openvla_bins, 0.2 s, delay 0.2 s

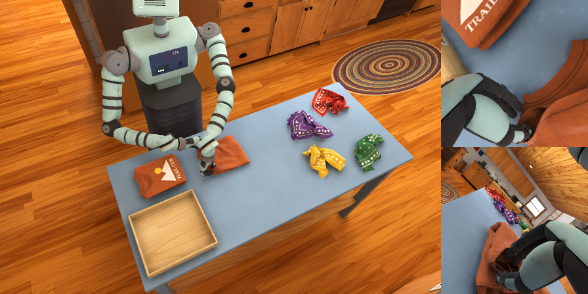R -93 -2 1471, 46 39 80, 85 -46 -26, 20, tips 13 23 104, 18 55 105, 3 56 105. L -41 107 1404, 50 33 80, 70 -70 -15, 20, tips 12 -23 105, 17 -56 105, 3 -56 105. Base. Camera 2098, 3 -57 -82

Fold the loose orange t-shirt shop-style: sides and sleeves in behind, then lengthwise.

123 128 124 128 128 128 64 128 128 128 128 128 128 128 128 128 123 128 124 128 128 128 64 128 128 128 128 128 128 128 128 128 128 128 128
